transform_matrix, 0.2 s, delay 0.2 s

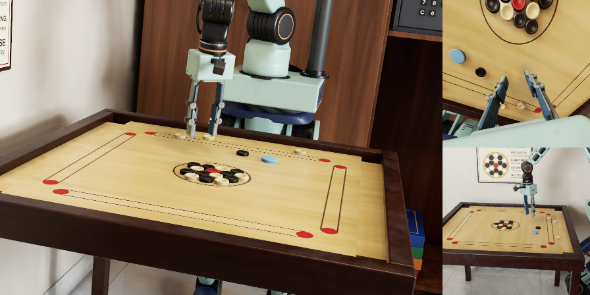R 438 -77 68, -9 -5 -99, 66 -75 -2, 46. Base. Camera 1981 273 428, -95 -18 -25, -22 97 11
matrix: 0.743 0.664 -0.088 0.438 0.662 -0.748 -0.051 -0.077 -0.099 -0.020 -0.995 0.068; gripper: 0.046
base: 0.000 0.000 0.000

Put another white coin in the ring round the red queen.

matrix: 0.877 0.445 -0.181 0.346 0.440 -0.895 -0.067 -0.085 -0.192 -0.022 -0.981 0.067
